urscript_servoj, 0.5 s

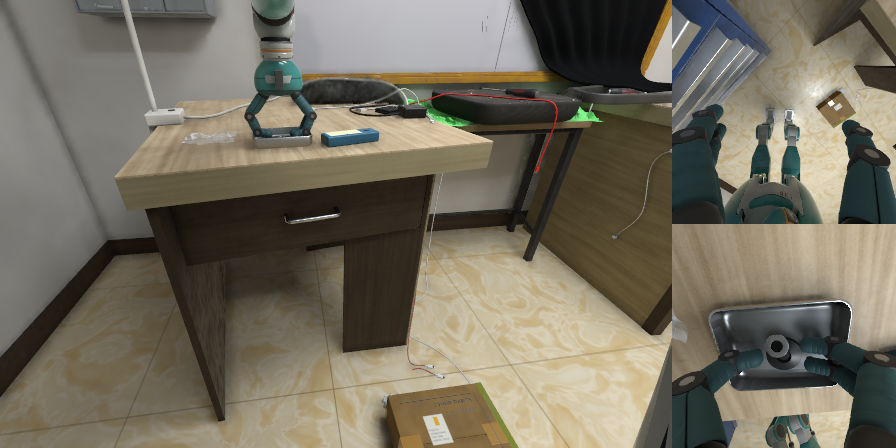R joints 104 37 112 28 92 81 -92, 629 -525 9, 2 0 -100, -67 -74 -1, 38, tips 0 -29 129, 12 23 131, -12 28 130. L joints 128 38 -68 87 -76 101 -10, 480 -22 249, 0 0 -100, 0 -100 0, 126, tips 0 75 145, 12 -74 147, -12 -74 147. Torso joints 380. Camera 149 -72 177, 52 -69 -50, -80 -60 0
servoj([1.8155, 0.6386, 1.9495, 0.4970, 1.6091, 1.4181, -1.5976]) # right
rq_move(179) # right
set_thumb([0.000, -0.029, 0.129]) # right
set_index([0.012, 0.023, 0.131]) # right
set_middle([-0.012, 0.028, 0.130]) # right
servoj([2.2301, 0.6627, -1.1952, 1.5168, -1.3247, 1.7584, -0.1830]) # left
rq_move(0) # left
set_thumb([0.000, 0.075, 0.145]) # left
set_index([0.012, -0.074, 0.147]) # left
set_middle([-0.012, -0.074, 0.147]) # left
set_torso([0.380])

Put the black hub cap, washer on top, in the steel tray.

servoj([1.8418, 0.6278, 1.9345, 0.5293, 1.5978, 1.4312, -1.6101]) # right
rq_move(178) # right
set_thumb([0.000, -0.028, 0.129]) # right
set_index([0.012, 0.026, 0.131]) # right
set_middle([-0.012, 0.027, 0.130]) # right
